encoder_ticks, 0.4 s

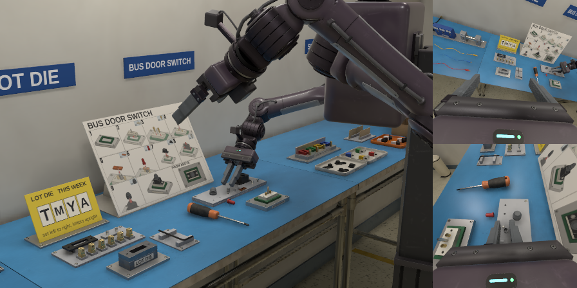R joints 32 43 -46 71 -62 12 -169, 497 -156 950, 8 74 -67, 99 -11 0, 19. L joints 113 147 -67 132 -83 34 -99, 255 462 1328, 73 -22 -64, -16 -97 16, 110. Torso joints 919. Base. Camera -199 1287 1510, 44 -86 -26, -89 -46 0
2414,2537,1519,2860,1337,2189,123,19,3331,3719,1281,3550,1106,2431,921,110,919,0,0,2048

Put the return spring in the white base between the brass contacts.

2413,2534,1517,2854,1341,2189,119,19,3331,3719,1281,3549,1106,2431,921,110,919,0,0,2048
